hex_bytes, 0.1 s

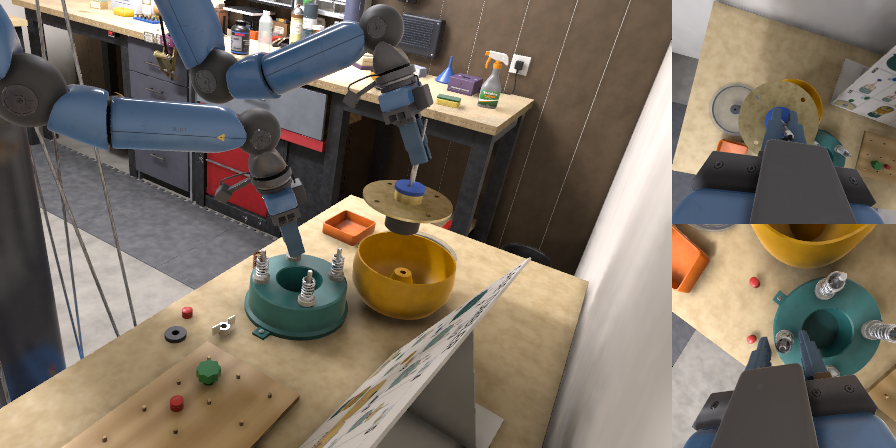R -21 475 810, 33 94 11, 30 0 -95, 42. L 186 293 846, 44 87 -23, -45 0 -89, 10. Camera 572, 6 47 88, 99 -12 0

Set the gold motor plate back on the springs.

8287FB7998008008008ED800800800800800800FF6
